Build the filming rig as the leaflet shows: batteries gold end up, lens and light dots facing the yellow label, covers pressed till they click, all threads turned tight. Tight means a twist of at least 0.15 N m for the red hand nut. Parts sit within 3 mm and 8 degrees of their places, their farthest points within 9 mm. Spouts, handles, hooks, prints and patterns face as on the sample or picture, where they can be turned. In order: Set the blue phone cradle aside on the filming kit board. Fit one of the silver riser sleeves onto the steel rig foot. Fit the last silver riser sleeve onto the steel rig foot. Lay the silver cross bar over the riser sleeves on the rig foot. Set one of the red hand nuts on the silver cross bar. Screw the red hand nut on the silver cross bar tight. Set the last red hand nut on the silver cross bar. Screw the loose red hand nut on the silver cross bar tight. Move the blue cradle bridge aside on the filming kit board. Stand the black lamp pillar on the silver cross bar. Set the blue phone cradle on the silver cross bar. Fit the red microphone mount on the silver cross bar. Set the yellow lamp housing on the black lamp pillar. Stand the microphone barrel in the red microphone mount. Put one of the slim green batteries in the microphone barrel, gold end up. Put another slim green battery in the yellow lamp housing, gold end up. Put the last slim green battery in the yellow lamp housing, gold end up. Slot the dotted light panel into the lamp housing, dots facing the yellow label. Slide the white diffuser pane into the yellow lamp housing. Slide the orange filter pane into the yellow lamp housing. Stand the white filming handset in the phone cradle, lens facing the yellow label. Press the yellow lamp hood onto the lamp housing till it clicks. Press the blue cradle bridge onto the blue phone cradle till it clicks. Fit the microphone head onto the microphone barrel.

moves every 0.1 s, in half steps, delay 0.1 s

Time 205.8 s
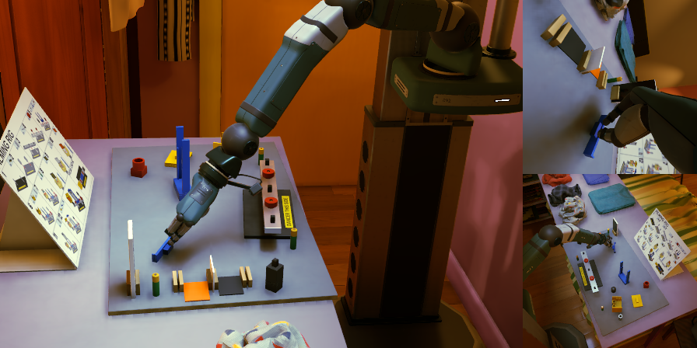C528 R460712576452586519464500407009t515529625i516562628m506543572e545603630

R504508499503492510500i499509499
R501506498502494508500t500498500i500503499
R501504498503496503500
R502504499501498502500
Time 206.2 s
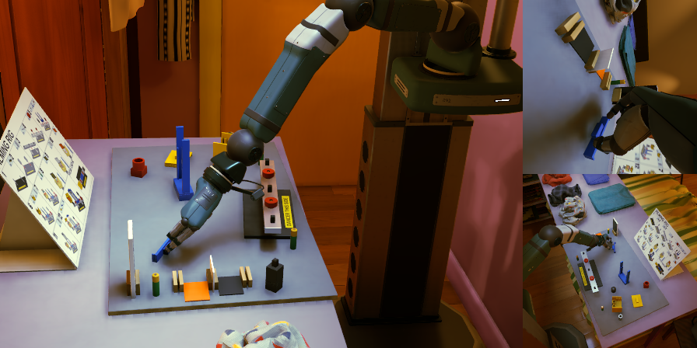C528 R460713576445582518469500405027t515518624i515575626m506543574e545604629

Ri500499500
Ri500499500
hold
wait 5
R492510502
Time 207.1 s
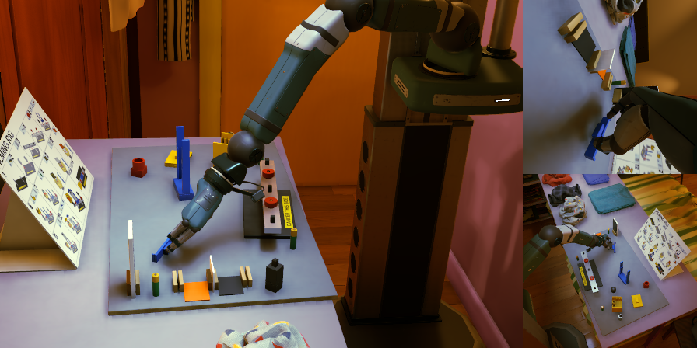C528 R460713576445581518469500405026t515518624i515575625m506543574e545604629

R485522505502502499500
R485524505
R489518505
R493508504
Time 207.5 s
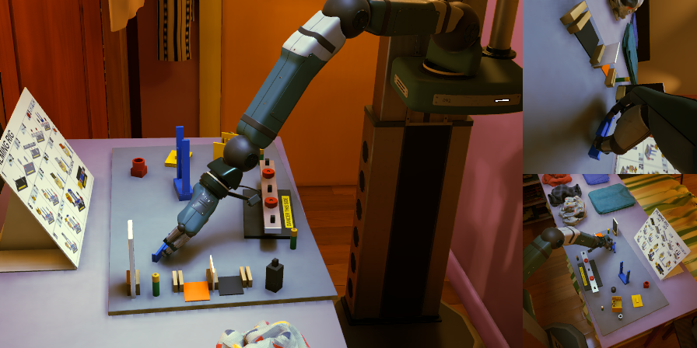C528 R458717576445582519468501405026t515518624i515575625m506543574e544608629

R496502501
hold
hold
Rt500505500i500495500
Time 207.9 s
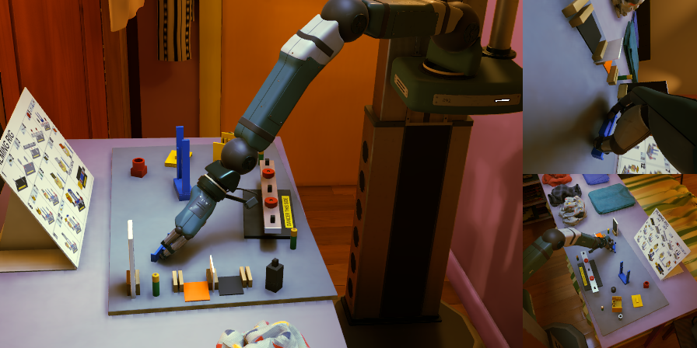C528 R457718577445581519468501405026t515518624i515575625m506543574e543610629

hold
Rt500505500i500495500
Rt500504500i500495500
Rt500504500i500495500
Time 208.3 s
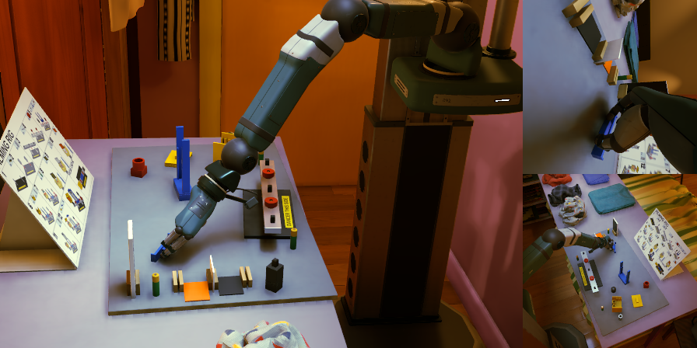C528 R457718577445581519468501405019t515523624i516570625m506543574e543610629

Rt500504500i500495500
Rt500501500i500499500
Rt500505499i500495499m500500499
Rt501509498i501491498m500500497
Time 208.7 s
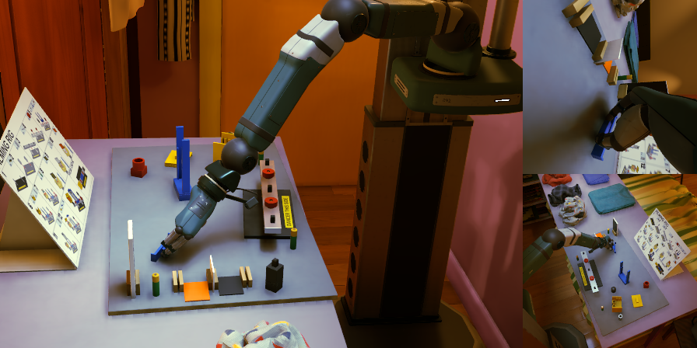C528 R457718577445581519468501405016t515524625i515568626m507543574e543610629

Rt500511497i501490497
Rm500500497
Rt500511497i501488497m500500497
Rm500500497
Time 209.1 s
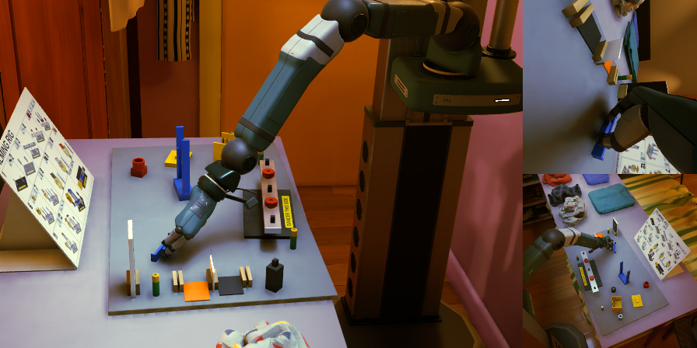C528 R457718577445581519468501405014t515526624i515566625m507544570e543610629

Rt501511498m500500497
hold
R500496500m500500497
R500482500
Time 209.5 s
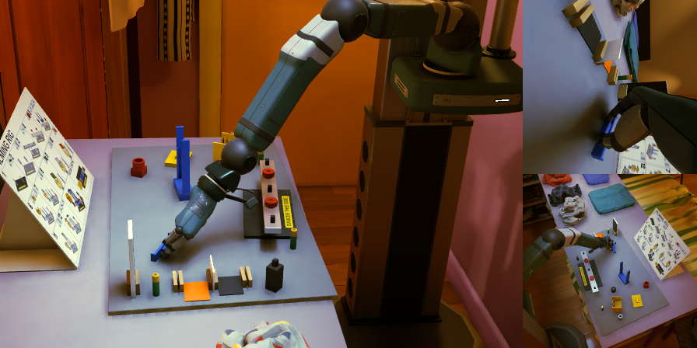C528 R457718577445581519468501405014t515526624i515566625m507544567e543610629

R501466502498502499500
R496460509491510496500i502489497m500501498
R491464517485518492500
R486468523480524489500
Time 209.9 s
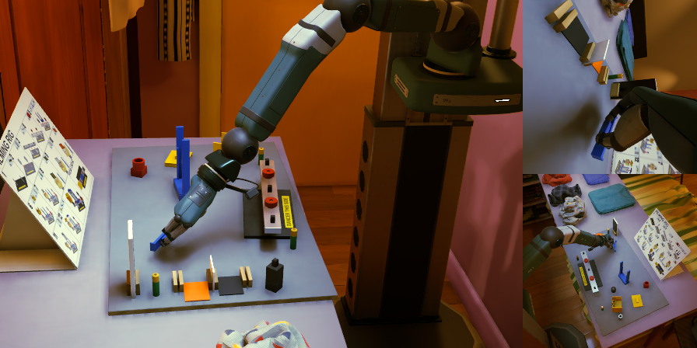C528 R457712578447583518463497407014t515526624i515566625m507544564e544605630

R486474525478526490500
R487474527476528490500
R488476529476528488500
R487476527476528488500
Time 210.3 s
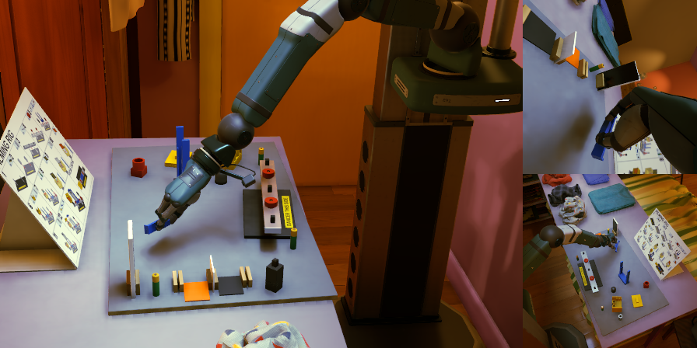C528 R454706583458590513445486417015t515526624i515566625m507545564e543600634

R488476529476526490500
R486476529476526490500
R486476529476528490500
R488478529476528488500
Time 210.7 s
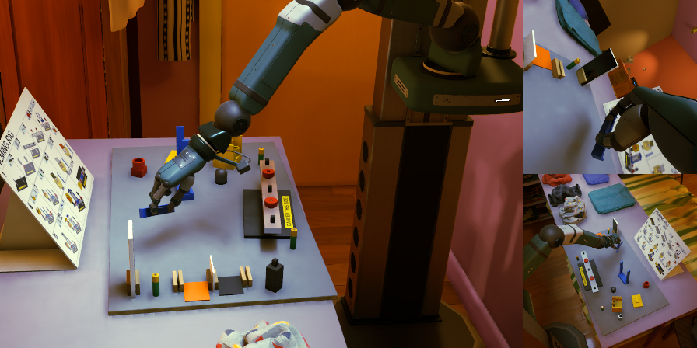C528 R452701588467594504429477433015t515526624i515566625m507545564e543596638

R488476529476526490500
R488478529476526490500
R488476531474526491500
R488478531474526491500
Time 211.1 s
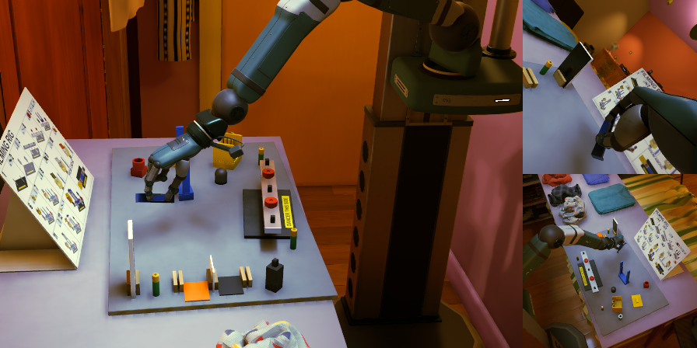C528 R449696594474596492416473454015t515526624i515566625m507545564e542592641

R488478531474526491500
R488478531475526493500
R490478530473526493500
R490478530472526491500
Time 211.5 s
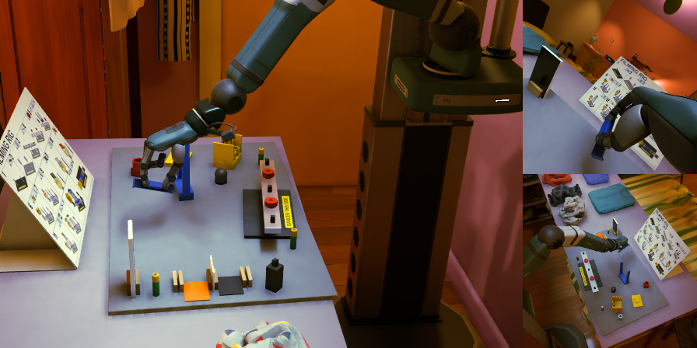C528 R447692600477595478407472477015t515526624i515566625m507545564e542588645

R488478531474526491500
R488480531475526493500
R488478531473526493500
R490478530473526493500
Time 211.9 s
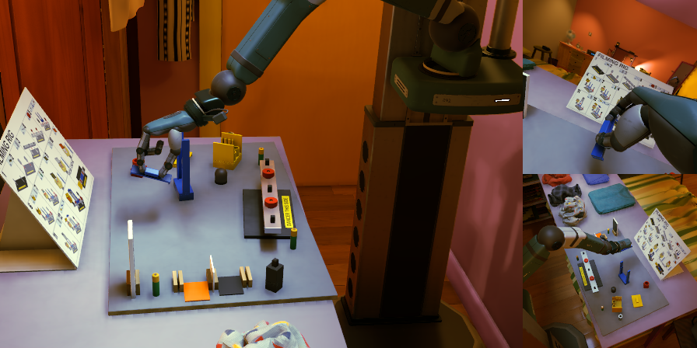C528 R445687606476590464403475501015t515526624i515566625m507545564e543585649

R492478529473524493500
R490478530473524493500
R490478530471524494500
R490482530471524494500
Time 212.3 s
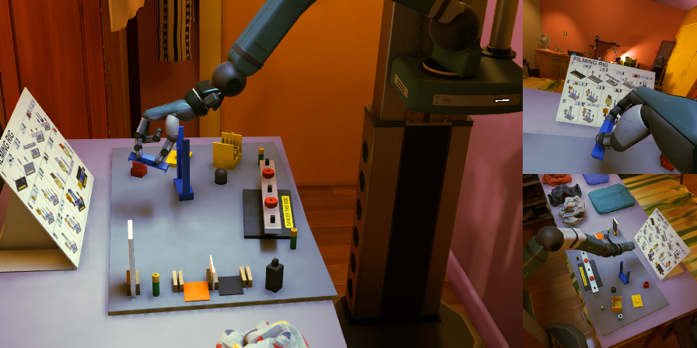C528 R443682611473582450404482523015t515526624i515566625m507545564e543582652

R490482530473524493500
R491482528476522495500
R494482523478518496500
R495486518482516497500
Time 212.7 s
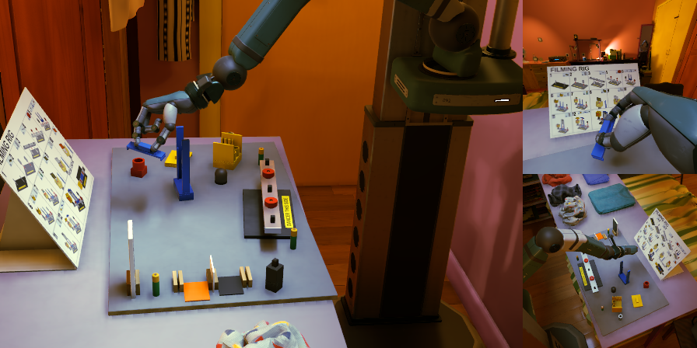C528 R441677617467573440409493541015t515526624i515566625m507545564e544580655

R494490516485512498500
R495492512489510499500
R498494509491506498500
R499496504496504499500
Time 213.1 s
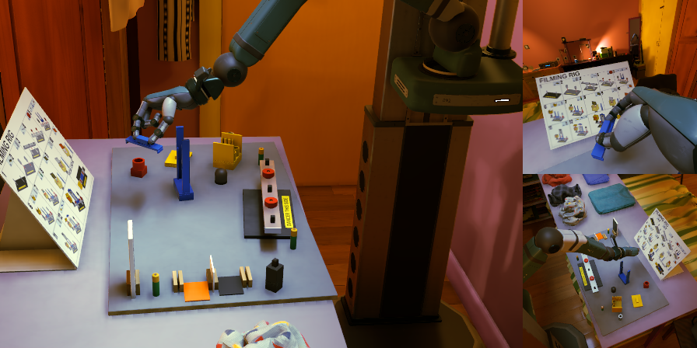C528 R439675619463566435413499549015t515526624i515566625m507545564e544579657

hold
R500500500
hold
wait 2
B504500500
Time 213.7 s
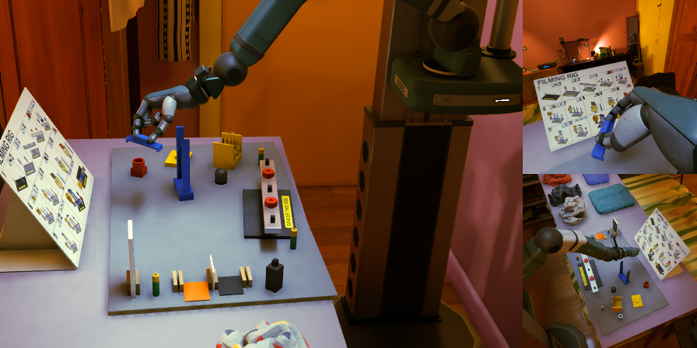C528 R439675620462566435413500550015t515526624i515566625m507545564e544579657

B510500500
B517500500
B524500500
B531500500
